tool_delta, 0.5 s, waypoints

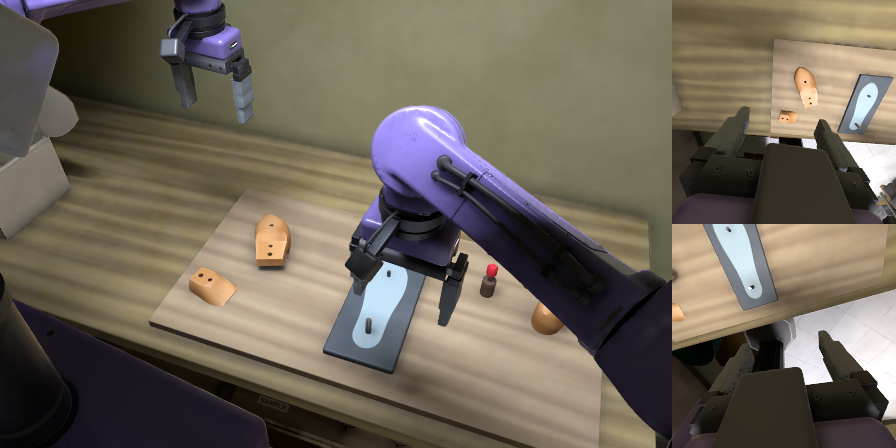R 71 518 417, 0 100 0, 90 0 -44, 94. L -190 469 755, 0 100 0, 90 0 -44, 94. Base. Camera 755, -1 69 72, 100 1 0

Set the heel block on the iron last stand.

R496501499500501500500 L495502498500501500500 B513500505
